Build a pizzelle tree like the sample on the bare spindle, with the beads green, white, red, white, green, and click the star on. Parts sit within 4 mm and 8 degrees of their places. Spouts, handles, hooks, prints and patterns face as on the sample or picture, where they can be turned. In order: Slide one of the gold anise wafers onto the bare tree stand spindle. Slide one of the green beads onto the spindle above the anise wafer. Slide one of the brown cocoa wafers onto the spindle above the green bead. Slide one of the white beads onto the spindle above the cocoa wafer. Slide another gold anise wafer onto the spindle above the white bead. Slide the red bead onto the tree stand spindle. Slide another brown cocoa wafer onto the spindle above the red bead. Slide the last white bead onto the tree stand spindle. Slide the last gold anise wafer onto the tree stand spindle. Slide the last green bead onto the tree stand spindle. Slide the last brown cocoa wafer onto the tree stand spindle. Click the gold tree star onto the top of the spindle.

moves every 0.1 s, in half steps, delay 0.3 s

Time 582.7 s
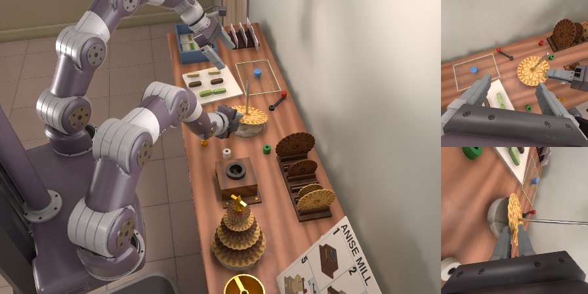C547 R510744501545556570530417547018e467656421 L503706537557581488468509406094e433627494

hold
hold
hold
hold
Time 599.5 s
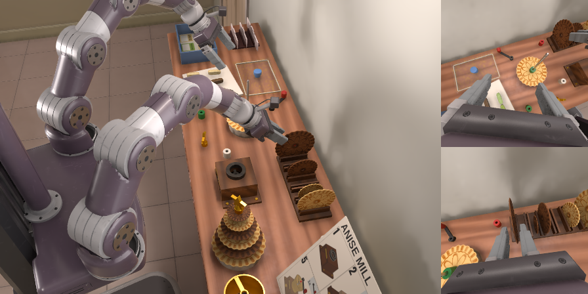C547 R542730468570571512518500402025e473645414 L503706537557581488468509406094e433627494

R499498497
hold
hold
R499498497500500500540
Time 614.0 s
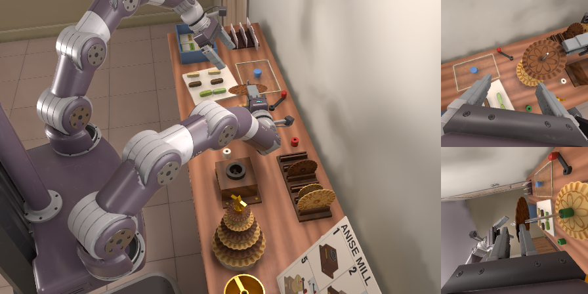C547 R520714502488509599501600491023e492660410 L503706537557581488468509406094e433627494

R497532497465500496500
R497532497465500496500
R499532496466500494500
R498532495466500494500
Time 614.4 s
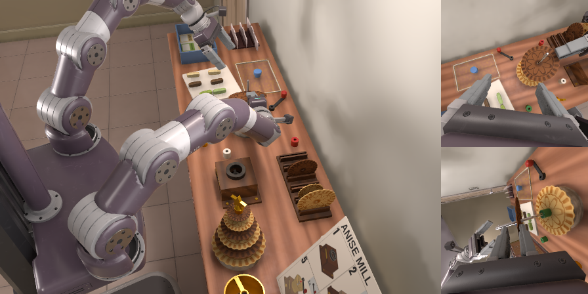C547 R520722502488533594504594467023e491656410 L503706537557581488468509406094e433627494

R498532495465500496500
R498534495467500497500
R499540496475500498500
R497548497482500498500
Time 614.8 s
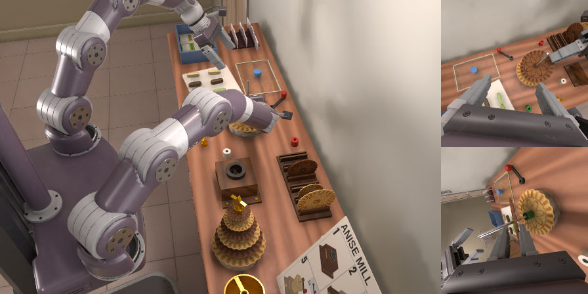C547 R520730501490559580507581442023e489653413 L503706537557581488468509406094e433627494

R497546497
R497540497
R498528495
R499514497
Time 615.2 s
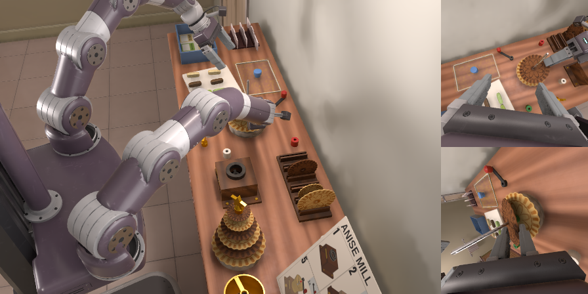C547 R520739501491569571508572431023e488657416 L503706537557581488468509406094e433627494

R499504497
hold
hold
hold
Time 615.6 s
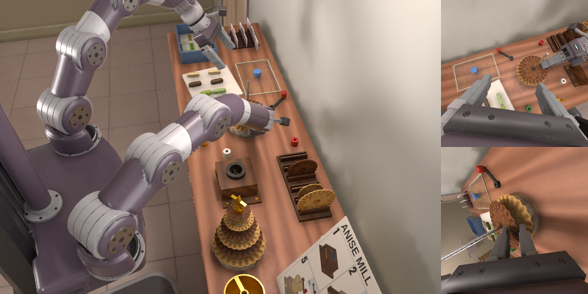C547 R520744501491570571508572431023e489662417 L503706537557581488468509406094e433627494

R502496484
R503494469
R505482457501502503500
R503470455502504507500
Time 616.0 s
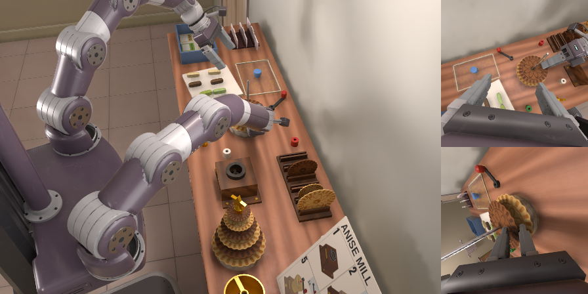C547 R520745501491570571508572431023e489662417 L503706537557581488468509406094e433627494

R501464466505510517500
R497464484508516526519
R498468495508518531500
R498472499508518532500
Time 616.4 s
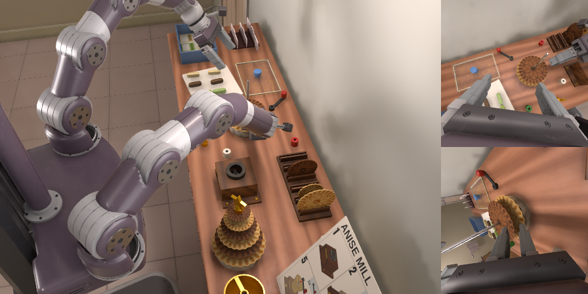C547 R521740493490568572504573432023e490655413 L503706537557581488468509406094e433627494

R498474499509518533500
R496476499509518533500
R496476499508518531500
R498476499508518531500
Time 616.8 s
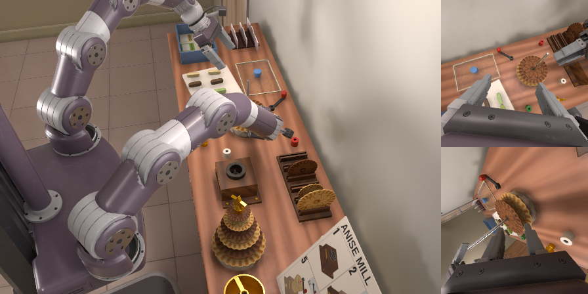C547 R521734492486561578477575437042e492652410 L503706537557581488468509406094e433627494

R498476499509518533500
R499478497509516533500
R499478497509516533500
R498476499509518533500
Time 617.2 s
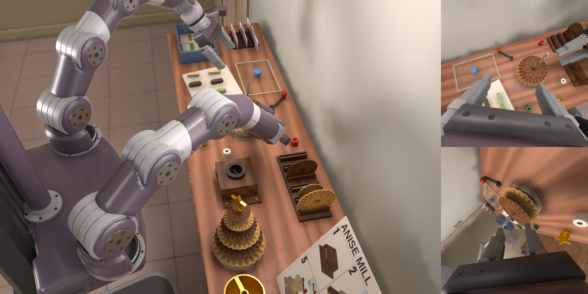C547 R520729493484552584452570447042e493651409 L503706537557581488468509406094e433627494

R498476499509518533500
R499476497508516531500
R499478497508516531500
R498476499509516533500
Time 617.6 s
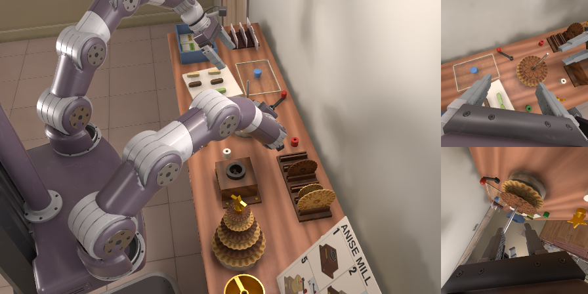C547 R520725493483542589429558460042e494651408 L503706537557581488468509406094e433627494

R497478497509516533500
R497480497509514533500
R499480497509514533500
R499478497509516533500
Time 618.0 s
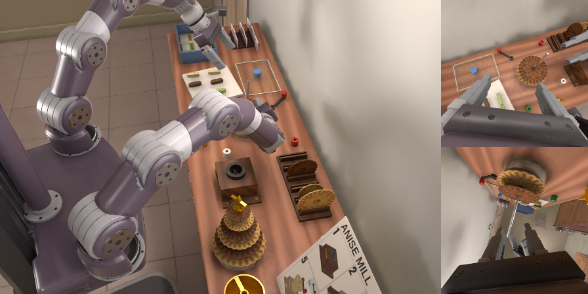C547 R520720493486532594413540473042e493650407 L503706537557581488468509406094e433627494

R499478497509516533500
R497480497509516533500
R497482497509514533500
R498482495509514533500
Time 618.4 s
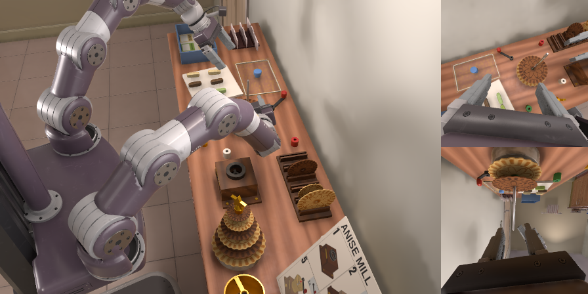C547 R520716493490523597403518486042e493649407 L503706537557581488468509406094e433627494

R499480496509516533500
R497482497509516533500
R495484496509514533500
R496486494511514534500
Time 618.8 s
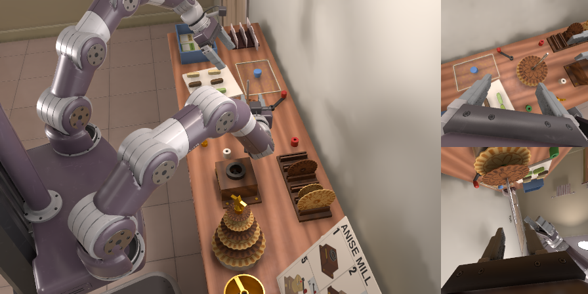C547 R520712493498513599400490500042e491647407 L503706537557581488468509406094e433627494

R498486495512516532500
R496488494510516531500
R494490494509514533500
R494490492509514533500
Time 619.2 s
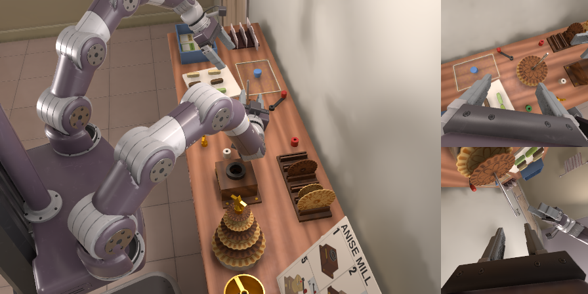C547 R519710492506507600405468508042e490646408 L503706537557581488468509406094e433627494

R494494492509516533500
R490496492512516532500
R489500490512516532500
R487504489509514533500
